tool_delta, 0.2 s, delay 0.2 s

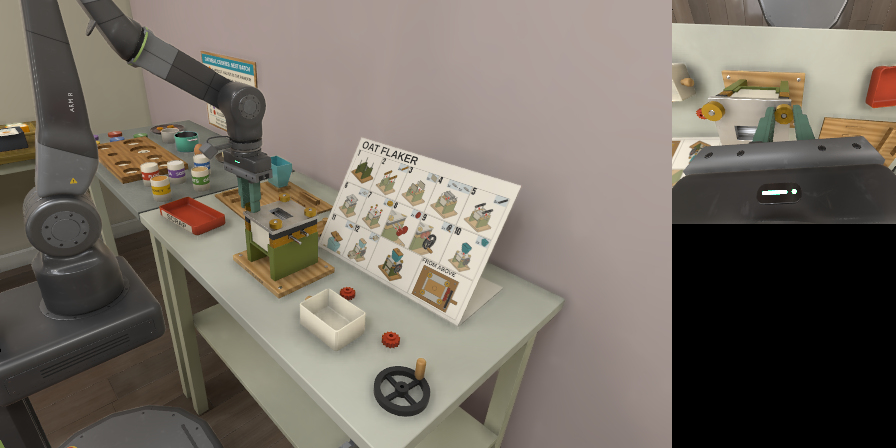R -184 410 861, 0 100 0, -74 0 67, 25. Base. Camera 1431, 1 47 88, 100 -2 0

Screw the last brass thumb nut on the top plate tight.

R500500500500500411515 B500500500
